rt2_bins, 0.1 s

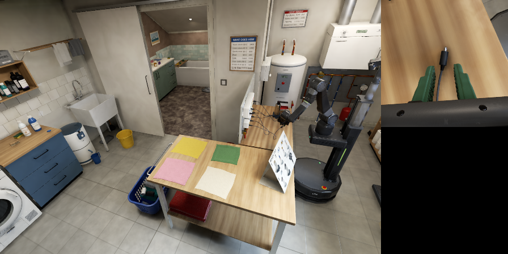R 450 70 59, -1 -53 -85, -96 24 -14, 27. Base. Camera 601 1948 1252, 37 -74 -56, -92 -39 -9

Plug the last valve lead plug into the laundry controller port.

0 128 127 126 128 128 128 193 128 128 128
